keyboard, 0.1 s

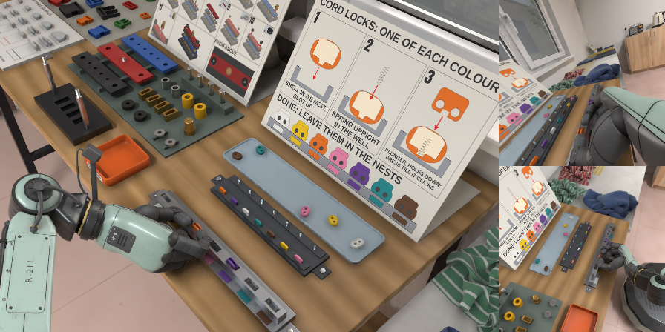R -95 682 550, 64 55 54, 64 0 -77, 9, tips 22 36 129, 24 77 131, 8 52 87, -14 48 78. Base. Camera 713, -1 70 72, 100 1 0

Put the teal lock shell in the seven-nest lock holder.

> d1 r4 w1 k1 q1
